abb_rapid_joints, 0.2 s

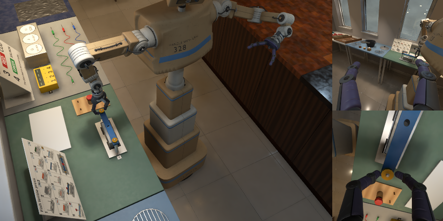R joints -9 106 -101 125 21 -17 163, -38 -510 143, 0 0 -100, 13 -99 0, 33, tips 0 -25 146, 0 25 147. L joints 15 63 8 96 -78 51 137, 348 301 449, 17 -97 -14, -96 -20 19, 126, tips 0 75 146, 0 -74 147. Torso joints 724. Base. Camera 1051 -881 1528, -49 38 -78, 59 81 3
T_ROB_R: MoveAbsJ [-9.4,106.1,-101.4,124.7,21.3,-16.6,162.9], vmax, fine, tool0;
T_ROB_R: g_MoveTo 33.2;
T_ROB_R: Set_thumb [0.0,-25.1,146.2];
T_ROB_R: Set_index [0.0,24.7,146.9];
T_ROB_L: MoveAbsJ [15.5,63.0,7.8,95.5,-78.5,51.2,136.6], vmax, fine, tool0;
T_ROB_L: g_MoveTo 126.1;
T_ROB_L: Set_thumb [0.0,74.6,146.0];
T_ROB_L: Set_index [0.0,-74.1,146.5];
Set_torso [723.5];
Set_base [0.0,0.0,0.0];

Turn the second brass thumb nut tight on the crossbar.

T_ROB_R: g_MoveTo 36.4;
T_ROB_R: Set_thumb [0.0,-27.1,146.2];
T_ROB_R: Set_index [0.0,26.4,147.0];
Set_base [-0.1,0.0,0.0];
